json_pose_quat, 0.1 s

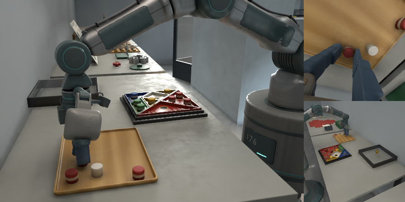R 760 26 28, 1 9 -100, 0 100 9, 35. Base. Camera 854 653 394, -38 -86 -33, -91 41 0
{"arm": {"position": [0.760, 0.026, 0.028], "rotation": [0.003, 0.000, 0.999, 0.046], "gripper": 0.035}, "base": [0.000, 0.000, 0.000]}

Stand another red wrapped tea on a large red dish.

{"arm": {"position": [0.760, 0.027, 0.028], "gripper": 0.021}}
